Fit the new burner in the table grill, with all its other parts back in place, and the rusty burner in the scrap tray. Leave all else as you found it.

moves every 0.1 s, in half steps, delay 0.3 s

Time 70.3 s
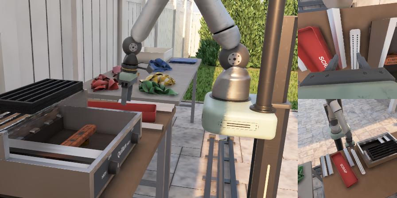C515 R480587556491600502478500403058e537455561

R474490398e483512461
R474488398
R476488397
R476488397
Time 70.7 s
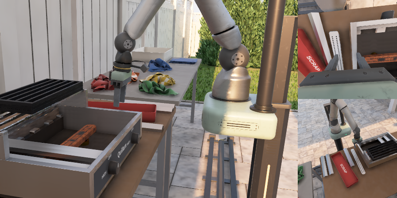C515 R475583533491600502478500403058e536455550

R476490397
R476490397
R476490397
R476488397
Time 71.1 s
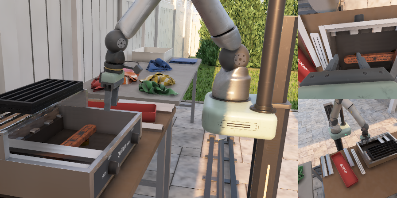C515 R469580510491600502478500403058e533459541

R476488397
R476488397
R474488398
R475490400
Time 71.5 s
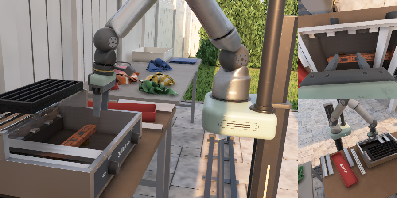C515 R464578486491600502478500403058e528465530

R479490409
R482490419
R485494437
R489498457
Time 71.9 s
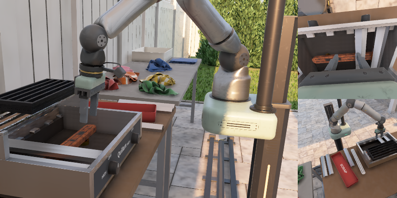C515 R459576464492600502478500403058e524474518

R494498478
R497498492
R498498498
hold
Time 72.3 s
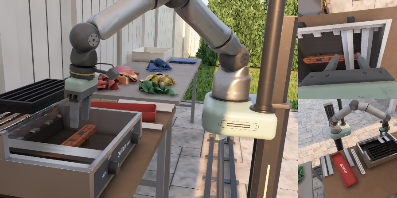C515 R456574451491600502478500403058e522482509

hold
R488506503
R474514506
R451526512
R433538515
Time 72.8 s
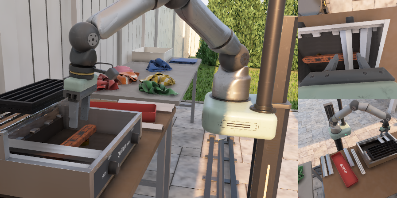C515 R456574451491600502478500403058e522482509

R429554517
R439562514
R463560509
R484554503
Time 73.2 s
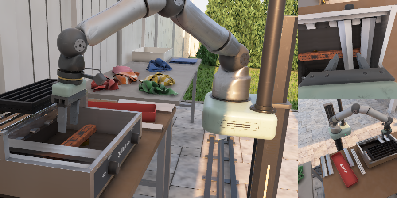C515 R446579453491600502478500403058e515491508

R496544500
R498536500
R498522500
hold
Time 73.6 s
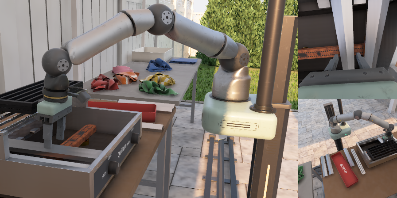C515 R437593455492600502478500403058e509504507

R500502500
R500500500500500500460
R500500500500500500460
R500500500500500500460
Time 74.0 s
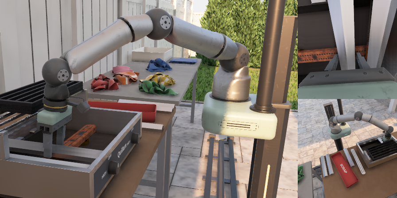C515 R437598455491600502478500403058e508507506

R500500500500500500490
R500500500500500500490
R502500500500500500490
hold
R500500500
hold
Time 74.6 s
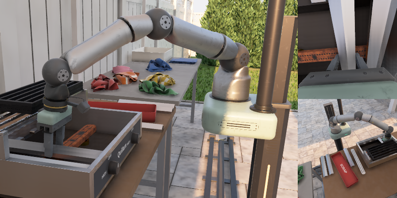C515 R437598455491600502478500403050e508507506

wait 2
R500488500
R500472500
R500450500
R500438500
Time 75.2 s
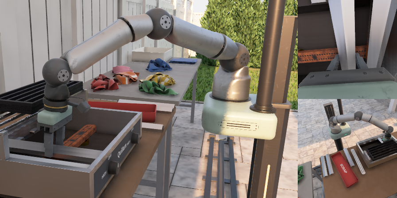C515 R437598455491600502478500403050e508507506

R500444500
R500460500e501486508
R500478500
hold
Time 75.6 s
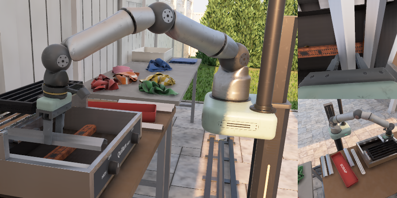C515 R437587455491600502478500403050e510502507

hold
hold
hold
R507498510
R518498521
